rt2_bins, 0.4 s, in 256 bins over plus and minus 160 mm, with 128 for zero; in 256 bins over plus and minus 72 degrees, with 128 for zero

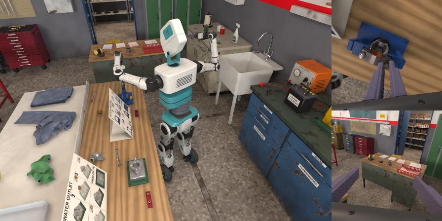R 390 -495 563, 98 8 -19, 7 -100 -6, 128. L 601 237 222, 0 0 -100, 100 8 0, 12. Base. Camera -1095 954 1235, 63 -46 -62, -61 -79 -2

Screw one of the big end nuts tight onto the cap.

0 128 128 128 128 128 128 0 128 128 128 128 128 55 255 128 128 128
